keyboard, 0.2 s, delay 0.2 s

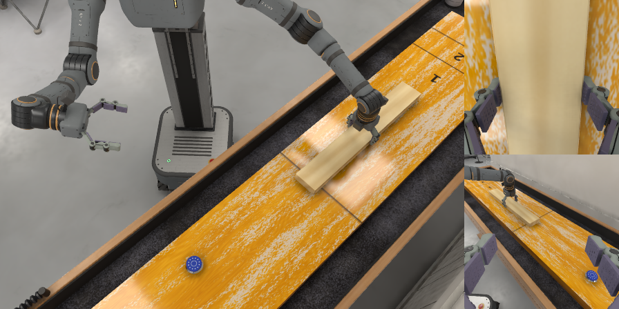R -290 801 571, 96 28 -1, -1 0 -100, 106. L 455 1196 814, 16 98 13, 67 -1 -74, 89. Camera 1216, -2 85 52, 100 2 0

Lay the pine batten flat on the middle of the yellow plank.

R> d1 L> a1 r15 s2 x10
